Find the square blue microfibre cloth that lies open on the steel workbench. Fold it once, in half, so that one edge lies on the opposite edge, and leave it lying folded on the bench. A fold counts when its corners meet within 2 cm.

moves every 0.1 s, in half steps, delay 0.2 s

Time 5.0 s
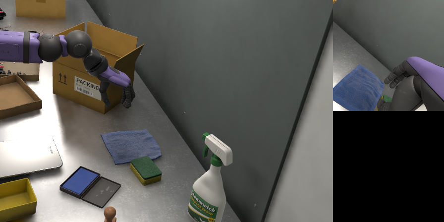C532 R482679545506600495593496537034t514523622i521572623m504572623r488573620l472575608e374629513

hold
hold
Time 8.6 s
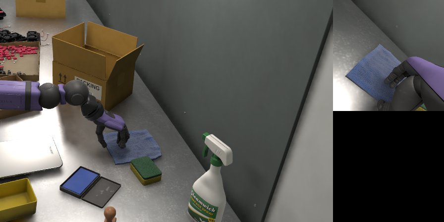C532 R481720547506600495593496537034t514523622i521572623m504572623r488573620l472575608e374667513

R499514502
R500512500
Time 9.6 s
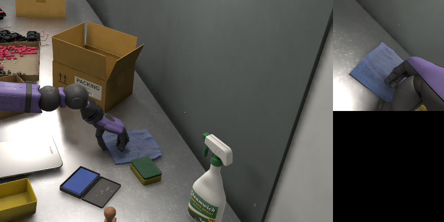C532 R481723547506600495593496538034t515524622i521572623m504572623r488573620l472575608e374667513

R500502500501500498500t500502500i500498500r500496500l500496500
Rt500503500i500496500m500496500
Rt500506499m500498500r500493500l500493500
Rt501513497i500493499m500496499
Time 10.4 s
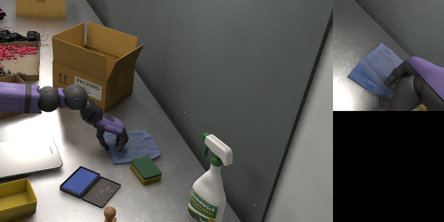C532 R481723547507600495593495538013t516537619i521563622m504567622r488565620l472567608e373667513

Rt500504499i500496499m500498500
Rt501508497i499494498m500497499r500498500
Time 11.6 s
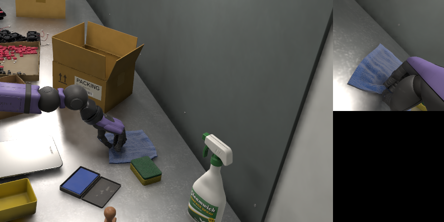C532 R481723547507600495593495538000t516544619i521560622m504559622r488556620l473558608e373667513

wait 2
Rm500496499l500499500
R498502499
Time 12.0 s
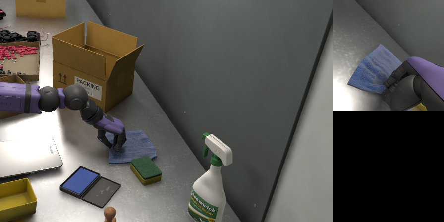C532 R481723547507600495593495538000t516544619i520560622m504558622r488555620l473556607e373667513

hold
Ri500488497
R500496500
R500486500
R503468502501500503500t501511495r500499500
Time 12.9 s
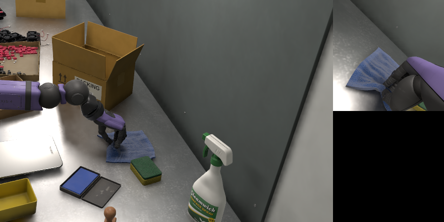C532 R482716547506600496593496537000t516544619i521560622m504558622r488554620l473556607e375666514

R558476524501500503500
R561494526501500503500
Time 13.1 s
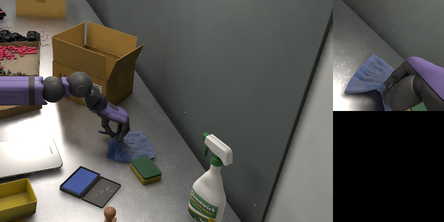C532 R485711549505600496593497537000t516544619i521560622m504558622r488554620l473556607e380664515

R562510524501502503500
R551528520501502503500
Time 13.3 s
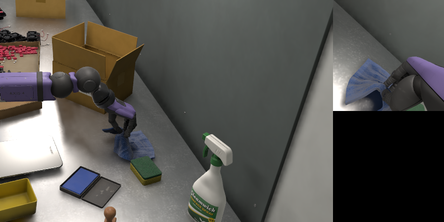C532 R491709551504600496593498537000t516544619i521560622m504558622r488554620l473556607e387661517

R536546514501500503500
R521550508501500503500
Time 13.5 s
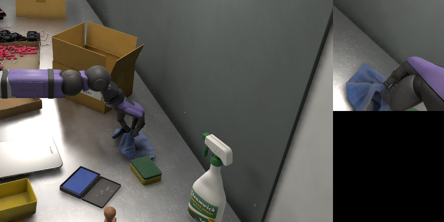C532 R497710554503600496593499537000t516544619i521560622m504558622r488554620l473556607e393657519

R510540503
R503524502
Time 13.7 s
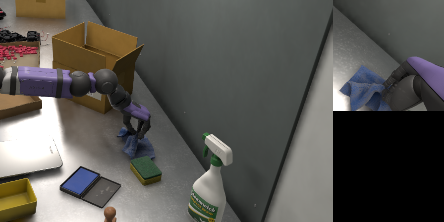C532 R500715555501600497593500537000t516544619i521560622m504558622r488554620l473556607e397654520

hold
hold
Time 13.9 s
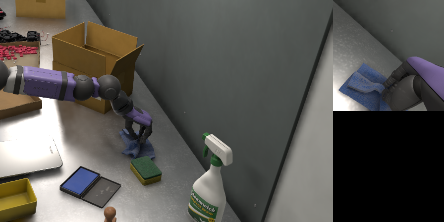C532 R501719555501600497593500537000t516544619i521560622m504558622r488554620l473556607e398653520

hold
hold
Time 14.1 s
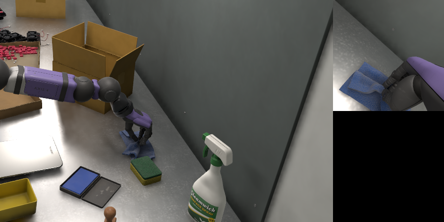C532 R501719555501600497593500537000t516544619i521560622m504558622r488554620l473556607e398653520

hold
Rt501506498i499492498m500499500r500502500l500502500
R502500501t500496501i500498499m500502500r500507500l499507501
Rt499489503i500503501m500505501r500509500l500506500
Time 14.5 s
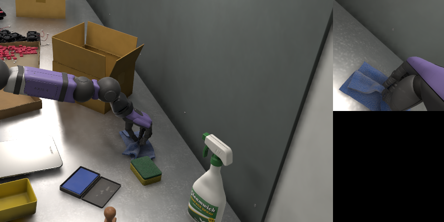C532 R501719555501600497593500537000t516544619i521560622m504558622r488554620l473556607e398653520

Rt499488503r500508500l500507500
Rt499490503i500504501l501503500
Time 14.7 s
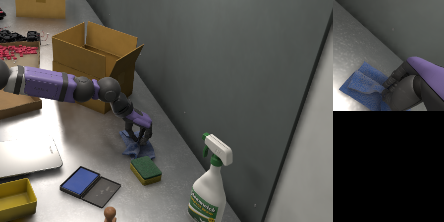C532 R501719555501600497593500537004t516540620i521559622m504560622r488559620l472561608e398653520

Rt500496501l500503500
hold
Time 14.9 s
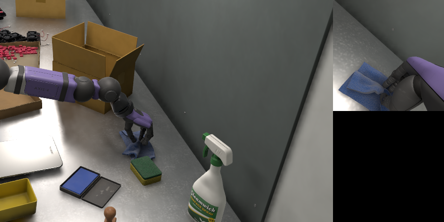C532 R501719555501600497593500537015t515533622i521563623m504562623r488563620l472564608e398653520

Rt500498499i500503500m500503500r500503500l500504500
Rt500497500
hold
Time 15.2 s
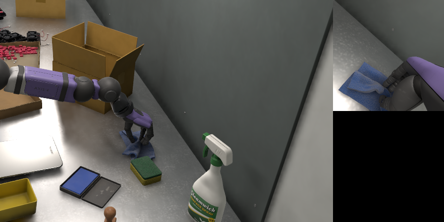C532 R501719555501600497593500537017t515532622i521564623m504563623r488564620l472566608e398653520

hold
R500498500t500497500i500503500m500503500r500503499l500503500
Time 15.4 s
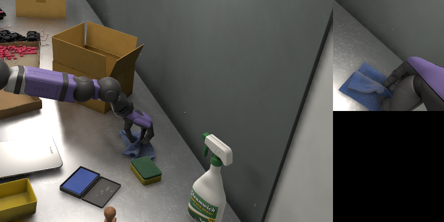C532 R501719555501600497593500537021t515529622i521566623m504566623r488566620l473568608e398653520

Rt500497500i500503500m500504500l500503500
hold
Rr500501500
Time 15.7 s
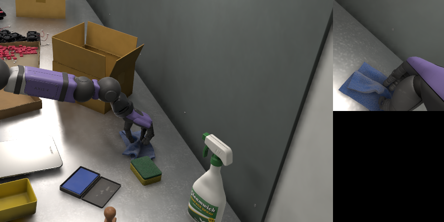C532 R501719555501600497593500537024t515528622i521567623m504567623r488568619l473569608e398653520

hold
hold
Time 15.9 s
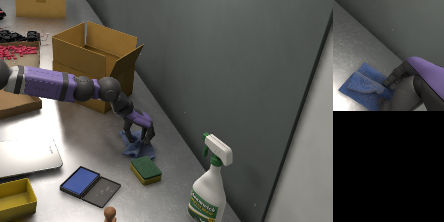C532 R501719555501600497593500537027t515527622i521569623m504569623r488569619l473571608e398653520

R501500498t500497500i500503500m500502500r500503500l500503500
R511498497t500496500m500503500
R524494495l500503500
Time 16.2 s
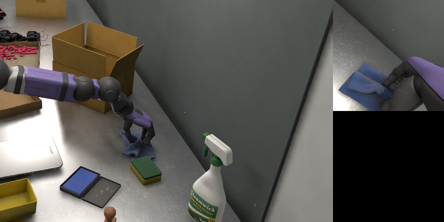C532 R501719555501600497593500537029t515526622i521569623m504570623r488570619l473572608e398653520

R539478500t500495500i500504500m500504500r500504500l500504499
R544462504t500497500i500503500m500502500r500503500l500503500
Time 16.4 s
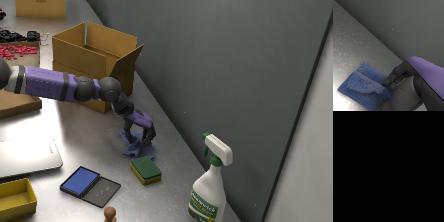C532 R503719555501600497593500537033t515523622i521571623m504572623r488572619l472574608e400652520

R531444506t500494500i500506500m500505500r500506500l500506499
R512436503t501498500i500502500m500502500r500502500l500502500
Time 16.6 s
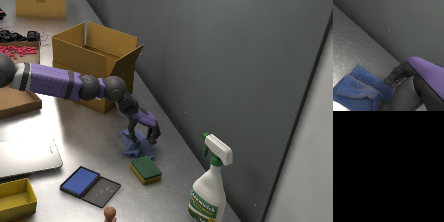C532 R508715555501600497593500537038t514521622i521574623m504574623r488574619l472576607e404648521

R487438495t501494500i500506500m500507500r500506500l500506499
R474444489
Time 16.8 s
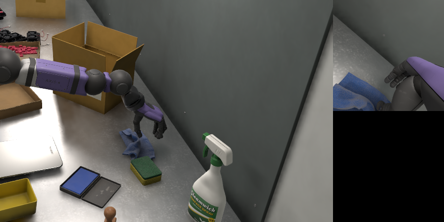C532 R510709556501600497593500537043t515519622i521576623m504576623r487577619l472579607e405647521

R472458488t500496500
R479472492
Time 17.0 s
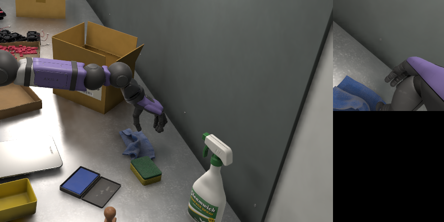C532 R507703555501600497593500537049t515516622i521579623m504580623r487580619l472582606e402650520

hold
R498494499
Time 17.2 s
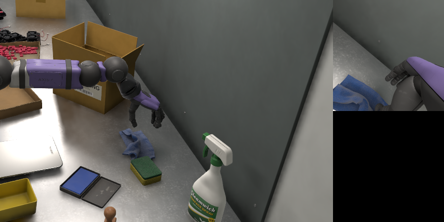C532 R505700554501600497593500537052t515515622i521581623m504581623r487581619l472583606e400652519

hold
hold
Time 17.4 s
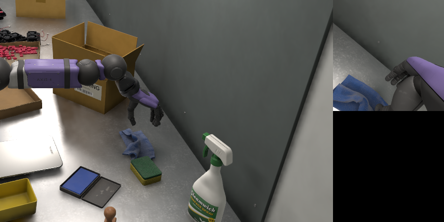C532 R505699554501600497593500537052t515515622i521581623m504582623r487581619l472583606e400652519

R497508505504500498500
R492518509506500494500
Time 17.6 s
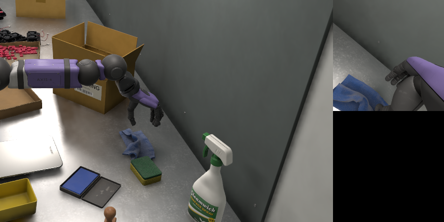C532 R505699554501600497593500537052t515515622i521581623m504582623r487581619l472583606e400652519

R485534514507500492500
R483544518507500492500
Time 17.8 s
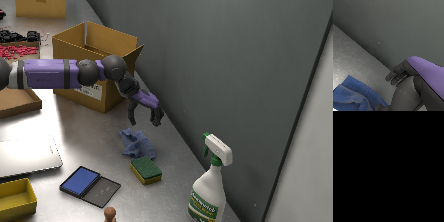C532 R504701554503600499593498537052t515515622i521581623m504582623r487581619l472583606e398653519

R482548520507500492500
R483552518507498492500
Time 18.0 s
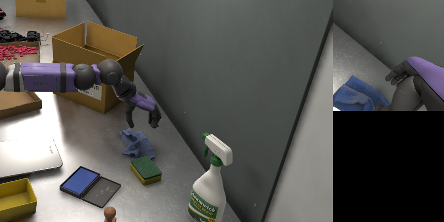C532 R503705556506600501593495537052t515514622i521581623m504582623r487581619l472583606e396655519

R486554517
R492554514
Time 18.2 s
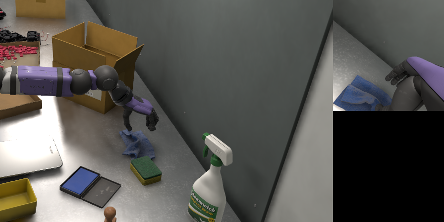C532 R501710558508600503593491537052t515514622i521581623m504582623r487581619l472583606e393657519

R510544515
R524532518
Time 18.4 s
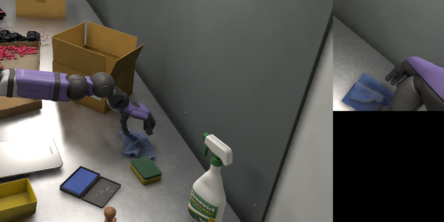C532 R500715560509600504592490537052t515514622i521581623m504582623r487581619l472583606e393657519

R539512525
R542498531
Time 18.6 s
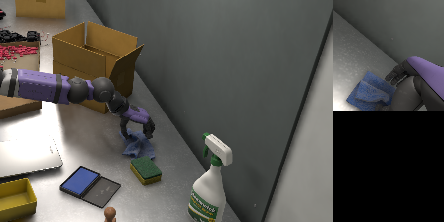C532 R502719561509600504592490537052t515514622i521581623m504582623r487581619l472583606e396655521

R545490535
R543486534
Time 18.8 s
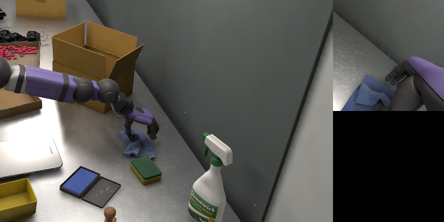C532 R506719564509600504592490537052t515514622i521581623m504582623r487581619l472583606e401650523

R540478530
R535474523
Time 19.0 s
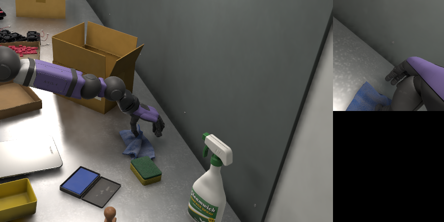C532 R510718568509600504592490537052t515514622i521581623m504582623r487581619l472583606e407644526

R523474513
R511478504
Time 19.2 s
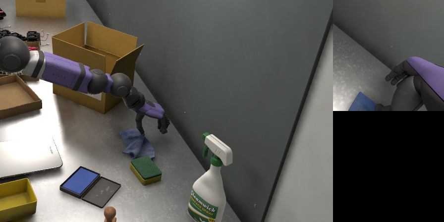C532 R514716570509600504592490537052t515514622i521581623m504582623r487581619l472583606e413637528

R501490498
hold
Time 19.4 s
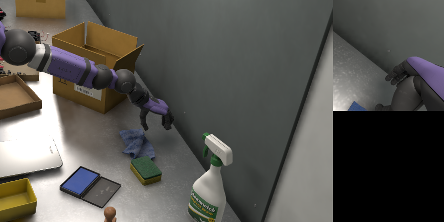C532 R516713571509600504592490537052t515514622i521581623m504582623r487581619l472583606e414636529

hold
hold
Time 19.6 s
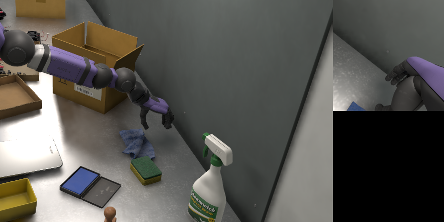C532 R516713571509600504592490537052t515514622i521581623m504582623r487581619l472583606e414636529

R493500496500508496500
R483500490501514494500
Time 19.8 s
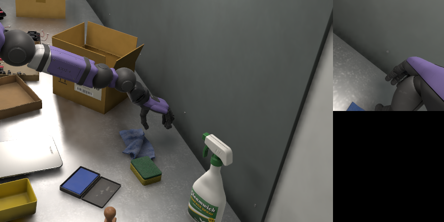C532 R516713571509600504592490537052t515514622i521581623m504582623r487581619l472583606e414636529

R463506484502518492500
R460504477502520492500
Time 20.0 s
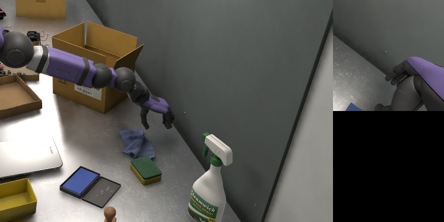C532 R514713570511599504594488533052t515514622i521581623m504582623r487581619l472583606e409641529

R459510474502522489500
R461518475502522489500
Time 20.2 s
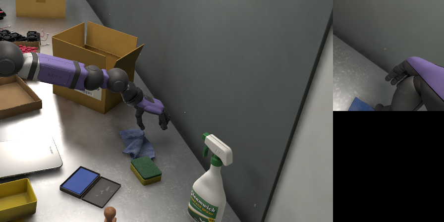C532 R511713568514599504595485526052t515514622i521581623m504582623r487581619l472583606e402648527

R468528475501520491500
R481532477502516492500
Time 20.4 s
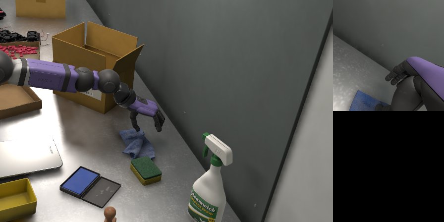C532 R507715565518598503596482519052t515514622i521581623m504582623r487581619l472583606e395654527

R498526480500510496500
R509516480
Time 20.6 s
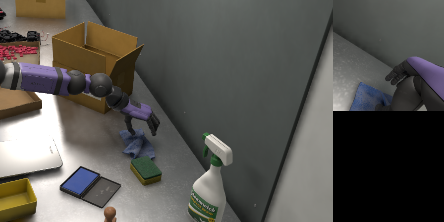C532 R505718563521598503597479513052t515514622i521581623m504582623r487581619l472583606e392656526

R519504479
R523500476500500500500
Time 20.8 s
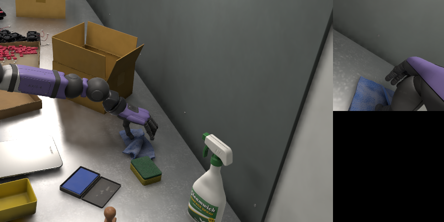C532 R505719561522598502597478511052t515514622i521581623m504582623r487581619l472583606e392656526

R526498471
R531494470
